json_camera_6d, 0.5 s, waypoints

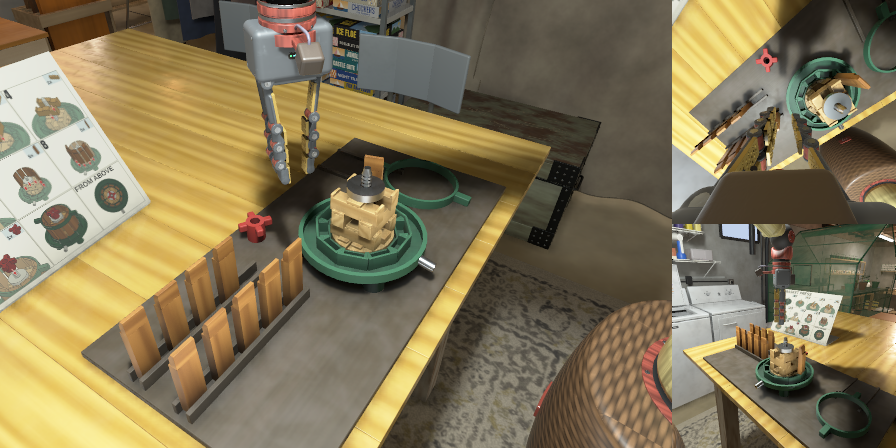R -56 -85 643, -1 77 63, 92 -23 31, 25. Camera 558, 2 -78 -63
{"arm": {"position": [-0.056, -0.085, 0.643], "rotation": [-0.385, -0.587, 0.712, 0.923, -0.234, 0.307], "gripper": 0.025}}

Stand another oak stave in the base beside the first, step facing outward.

{"arm": {"position": [-0.162, -0.026, 0.571], "rotation": [0.420, -0.561, 0.713, 0.907, 0.281, -0.313], "gripper": 0.025}}
